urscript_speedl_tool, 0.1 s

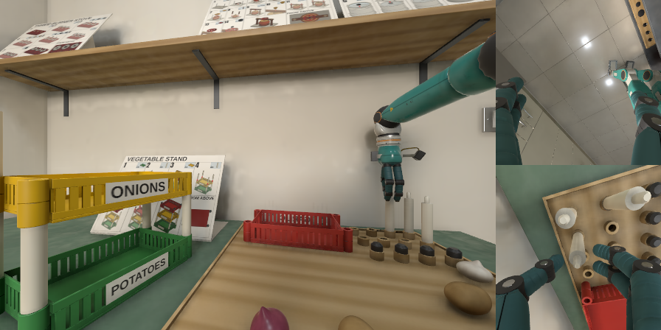R 430 89 571, 2 100 -1, -40 0 -92, 35, tips 0 -26 145, 12 26 147, -12 26 147. L -458 -29 -369, 0 100 0, 71 0 71, 126, tips 0 75 145, 12 -74 147, -12 -74 147. Base. Head -45 0. Camera 1087, 0 0 100, 100 0 0

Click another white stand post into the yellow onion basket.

speedl(in_tool([0.001, 0.005, 0.160, 0.00, 0.00, 0.00]), a=5) # right
rq_move(184) # right
set_thumb([0.000, 0.000, 0.000]) # right
set_index([0.000, 0.000, 0.000]) # right
set_middle([0.000, 0.000, 0.000]) # right
speedl(in_tool([0.000, 0.000, 0.000, 0.00, 0.00, 0.00]), a=5) # left
rq_move(0) # left
set_thumb([0.000, 0.000, 0.000]) # left
set_index([0.000, 0.000, 0.000]) # left
set_middle([0.000, 0.000, 0.000]) # left
set_base([0.000, 0.000, 0.00])
set_head([0.00, 0.00])
